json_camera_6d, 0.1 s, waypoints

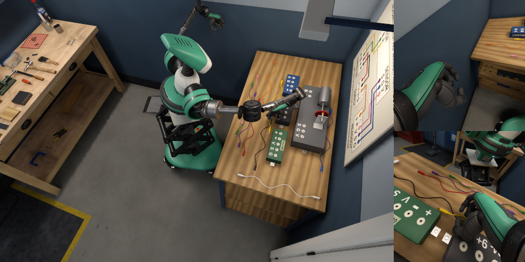R 485 -67 1475, 3 77 63, -97 -14 22, 9, tips 18 30 106, 18 64 108, 6 43 74, -10 40 66, -22 39 60. L 154 -733 1709, 22 74 64, -91 39 -14, 9, tips 17 -30 106, 18 -64 108, 6 -43 74, -10 -40 66, -22 -39 60. Base. Camera 1347, -11 -49 -86
{"right": {"position": [0.485, -0.067, 1.475], "rotation": [-0.254, 0.618, -0.744, -0.967, -0.137, 0.216], "gripper": 0.009, "thumb": [0.018, 0.030, 0.106], "index": [0.018, 0.064, 0.108], "middle": [0.006, 0.043, 0.074], "ring": [-0.010, 0.040, 0.066], "little": [-0.022, 0.039, 0.060]}, "left": {"position": [0.154, -0.733, 1.709], "rotation": [0.352, 0.553, -0.755, -0.909, 0.393, -0.137], "gripper": 0.009, "thumb": [0.017, -0.030, 0.106], "index": [0.018, -0.064, 0.108], "middle": [0.006, -0.043, 0.074], "ring": [-0.010, -0.040, 0.066], "little": [-0.022, -0.039, 0.060]}, "base": [0.000, 0.000, 0.000]}

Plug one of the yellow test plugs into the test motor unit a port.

{"right": {"position": [0.477, -0.051, 1.483], "rotation": [-0.261, 0.618, -0.741, -0.965, -0.141, 0.222], "gripper": 0.009, "thumb": [0.018, 0.030, 0.107], "index": [0.018, 0.064, 0.108], "middle": [0.006, 0.043, 0.075], "ring": [-0.010, 0.040, 0.067], "little": [-0.020, 0.039, 0.060]}, "left": {"position": [0.154, -0.733, 1.709], "rotation": [0.352, 0.553, -0.755, -0.910, 0.392, -0.137], "gripper": 0.009, "thumb": [0.017, -0.030, 0.106], "index": [0.018, -0.064, 0.108], "middle": [0.006, -0.043, 0.075], "ring": [-0.010, -0.040, 0.066], "little": [-0.021, -0.039, 0.060]}, "base": [0.000, 0.000, 0.000]}
